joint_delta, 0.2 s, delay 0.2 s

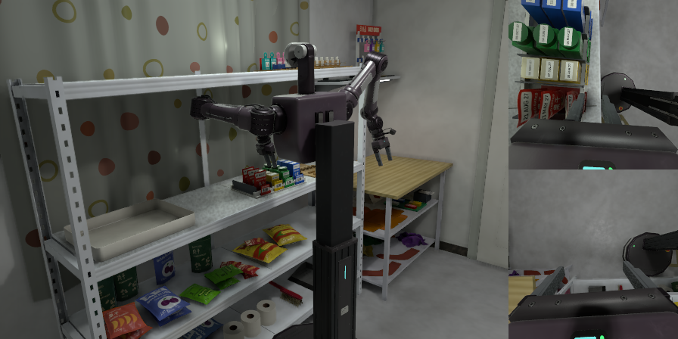R joints 9 137 -75 119 -38 14 78, 72 -591 126, -28 -10 -95, -20 98 -4, 110. L joints 101 26 -101 124 -61 2 102, 342 -31 163, 1 -31 -95, -100 -6 1, 32. Torso joints 934. Base. Camera -1126 1115 633, 79 -56 -26, -59 -81 -5

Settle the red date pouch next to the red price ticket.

R499497500496501502498500 L500494449394472534397500 B500500500
